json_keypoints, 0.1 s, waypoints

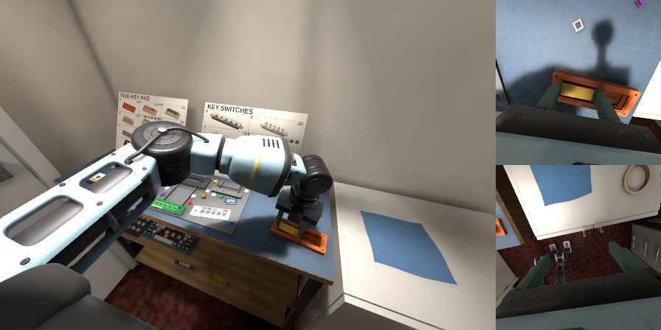R 414 -377 200, 0 0 -100, 0 -100 0, 110. L 513 -2 24, 1 9 -100, -15 -99 -9, 59. Base. Camera 194 28 471, 76 25 -60, 32 -95 0
{"right": {"points": [414.4, -377.4, 320.2, 414.5, -312.5, 200.2, 414.4, -442.5, 200.3]}, "left": {"points": [511.8, -11.9, 143.2, 507.6, -40.7, 20.3, 519.2, 37.4, 27.1]}, "base": [0.0, 0.0, 0.000]}

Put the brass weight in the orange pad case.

{"right": {"points": [414.5, -377.5, 320.1, 414.6, -312.6, 200.1, 414.5, -442.6, 200.1]}, "left": {"points": [511.8, -11.6, 142.6, 506.9, -45.6, 19.2, 520.0, 42.4, 26.8]}, "base": [-0.5, 0.4, 0.000]}
